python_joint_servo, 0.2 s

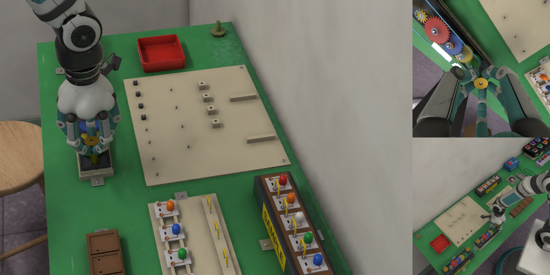R joints 6 10 142 0 28 107, 382 -32 79, 0 0 -100, -40 -92 0, 25, tips 0 -21 147, 18 -9 146, 8 19 147, -10 18 147, -21 -4 146. Torso joints 668. Base. Camera 64 -922 904, 41 63 -66, 85 -53 1
arm.servo_j([0.103, 0.181, 2.478, 0.007, 0.484, 1.872])
arm.gripper.move(0.025)
arm.move_thumb(0.000, -0.021, 0.147)
arm.move_index(0.018, -0.009, 0.146)
arm.move_middle(0.008, 0.019, 0.147)
arm.move_ring(-0.010, 0.018, 0.147)
arm.move_little(-0.021, -0.004, 0.146)
torso.move(0.668)
base.move(0.000, 0.000, 0.000)

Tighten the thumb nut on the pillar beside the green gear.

arm.servo_j([0.104, 0.164, 2.479, 0.007, 0.501, 1.884])
arm.gripper.move(0.026)
arm.move_thumb(0.000, -0.022, 0.146)
arm.move_index(0.020, -0.008, 0.146)
arm.move_middle(0.008, 0.019, 0.146)
arm.move_ring(-0.011, 0.018, 0.146)
arm.move_little(-0.020, -0.006, 0.145)
